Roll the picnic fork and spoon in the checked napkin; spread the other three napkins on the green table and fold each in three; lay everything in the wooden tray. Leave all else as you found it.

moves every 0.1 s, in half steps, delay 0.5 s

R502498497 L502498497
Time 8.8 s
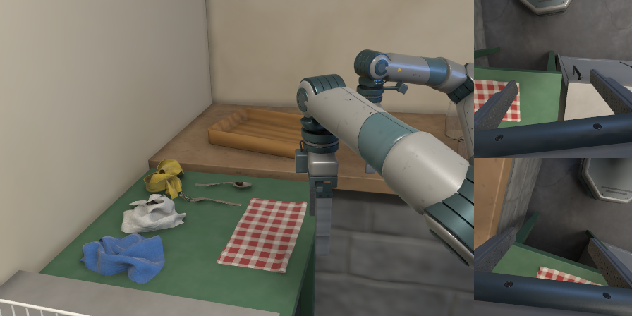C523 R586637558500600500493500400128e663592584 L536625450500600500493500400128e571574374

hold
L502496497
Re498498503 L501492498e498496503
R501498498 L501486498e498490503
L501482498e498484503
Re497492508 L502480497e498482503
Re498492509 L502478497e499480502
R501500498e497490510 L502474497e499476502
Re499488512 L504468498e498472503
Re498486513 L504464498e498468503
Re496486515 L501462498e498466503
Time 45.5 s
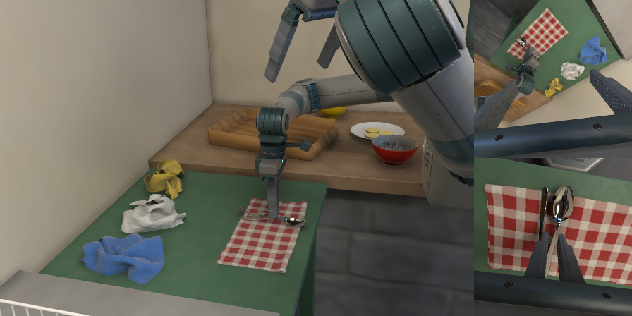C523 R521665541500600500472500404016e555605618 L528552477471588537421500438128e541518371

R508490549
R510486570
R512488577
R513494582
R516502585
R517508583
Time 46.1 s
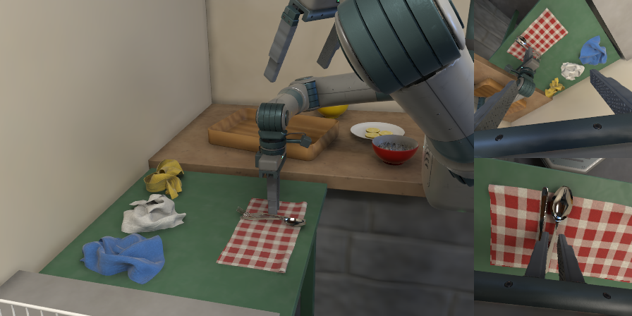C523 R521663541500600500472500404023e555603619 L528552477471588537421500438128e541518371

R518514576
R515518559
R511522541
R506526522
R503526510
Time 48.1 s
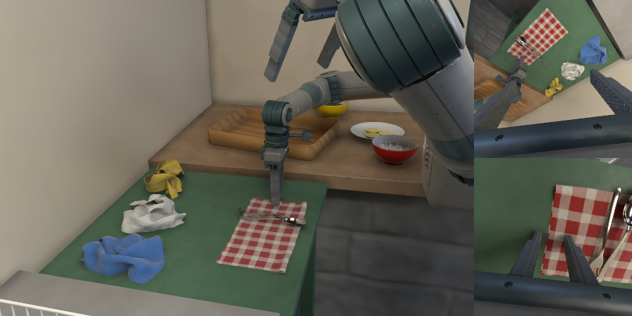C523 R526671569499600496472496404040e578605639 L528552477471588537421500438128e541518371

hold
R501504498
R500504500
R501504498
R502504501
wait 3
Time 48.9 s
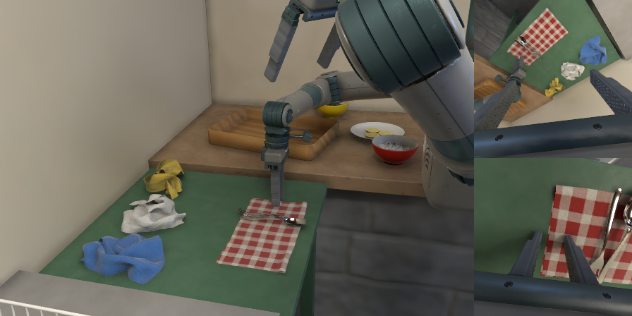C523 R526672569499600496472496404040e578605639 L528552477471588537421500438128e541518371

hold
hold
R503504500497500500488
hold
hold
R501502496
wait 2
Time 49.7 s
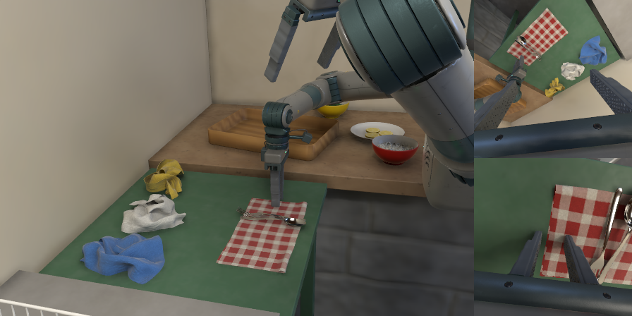C523 R526672569499600496472496404039e578605639 L528552477471588537421500438128e541518371

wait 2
R501502496499500502487
hold
R503502500500500500500
hold
R503504500
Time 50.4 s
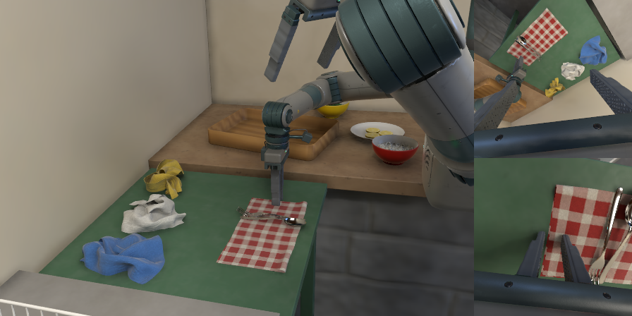C523 R526672570499600496472496404029e578605639 L528552477471588537421500438128e541518371

hold
hold
hold
R503504500500500500492
R503502500500500500492
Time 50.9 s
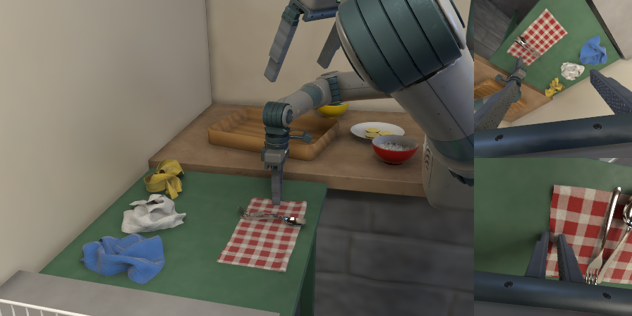C523 R526672569499600496472495404015e578605639 L528552477471588537421500438128e541518371

R503504500500500500493
hold
R503502502
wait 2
R502504501
hold
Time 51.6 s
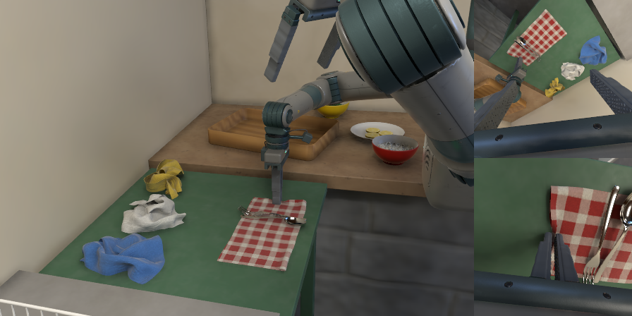C523 R525672569499600495472495404006e578605639 L528552477471588537421500438128e541518371

hold
R503502502
hold
hold
hold
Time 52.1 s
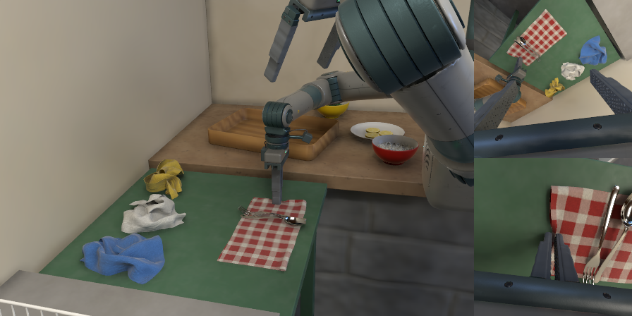C523 R525672569499600495472495404006e578605639 L528552477471588537422500438128e541518371

hold
R503504500
hold
hold
R503502502
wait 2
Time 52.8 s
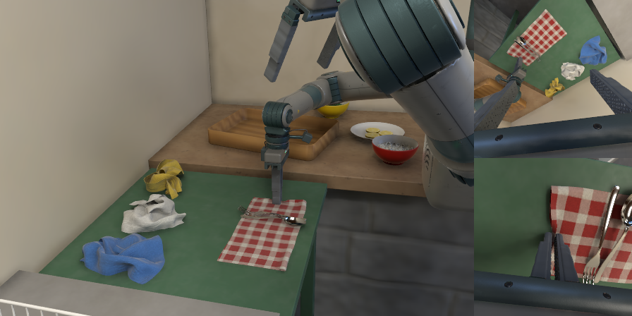C523 R525672569499600495472495404006e578605639 L528552477471588537421500438128e541518371

hold
hold
hold
R502504501
hold
hold
R502502501
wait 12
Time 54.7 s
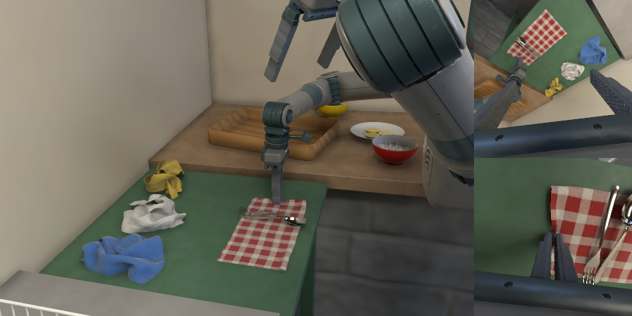C523 R525672569499600495472495404006e578605639 L528552477471588537421500438128e541518371

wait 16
R501490498503500500500
R502482497506500499500
R501472496508500499495
R502468494510500497500
R500468490511500496500
R498468486512500497500
R496470485515500496500
R496470485516500495500
R498468483516500495500e450470467
R498470483516500495500e451464468
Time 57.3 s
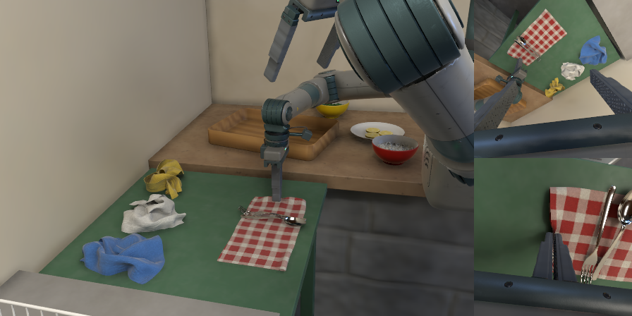C523 R525668568500600500472500404003e574603637 L528552477471588537422500438128e541518371

R497472480515500496500e451458465
R494476478515500496500e449462459
R495480474514500495500e450462457
R494480475516500495500e449462454
R495480474516500495500e451458453
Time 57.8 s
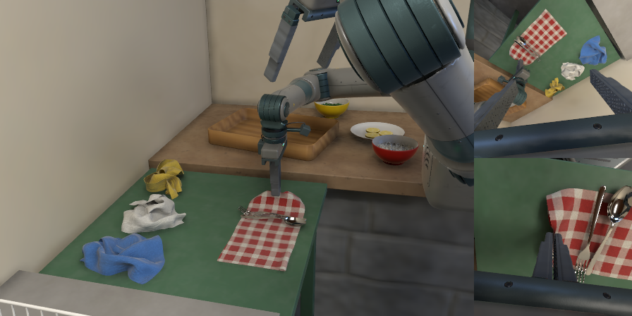C523 R524662565503599511472511405003e564598630 L528552477471588537422500438128e541518371

R495480474516500495500e451462448
R493484472514500495500e456466449
R493490472514500495500e457468445
R494494471515500496500e458470443
R494494471515500496500e459468441
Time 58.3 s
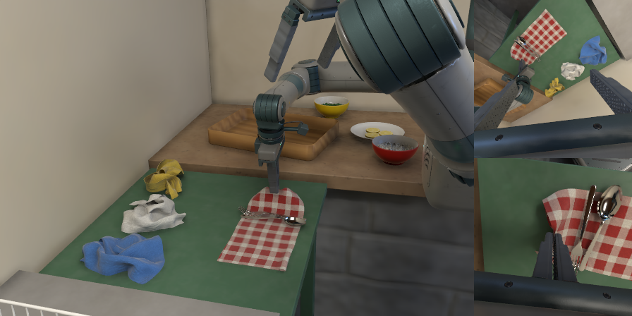C523 R523658561506598520472521406003e556591624 L528552477471588537422500438128e541518371

R494494471515500496500e460470437
R493494472515500496500e465470443
Re474476455
hold
R501498498
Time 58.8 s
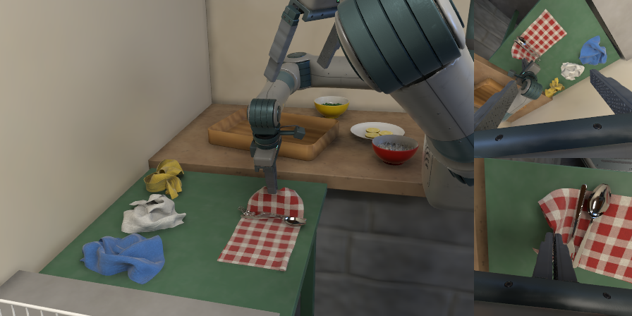C523 R521655554510594532473534410003e544582610 L528552477471588537421500438128e541517371

hold
hold
hold
hold
hold
